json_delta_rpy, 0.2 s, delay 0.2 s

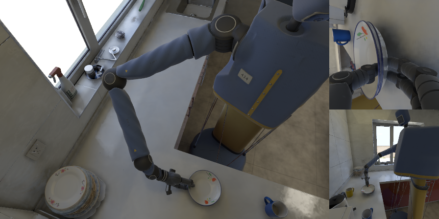R 567 34 47, -44 67 -60, 33 -51 -80, 6, tips 0 -15 175, 15 13 178, -15 14 177. Base. Camera 808 95 1253, -36 -37 -86, -69 73 -2

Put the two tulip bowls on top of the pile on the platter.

{"arm": {"position": {"x": 7.4, "y": -9.8, "z": 31.2}, "rotation": {"roll": 3.1, "pitch": 2.0, "yaw": -0.8}, "grip": 0.00, "thumb": {"thumb_x": 0.0, "thumb_y": 1.2, "thumb_z": -0.8}}}
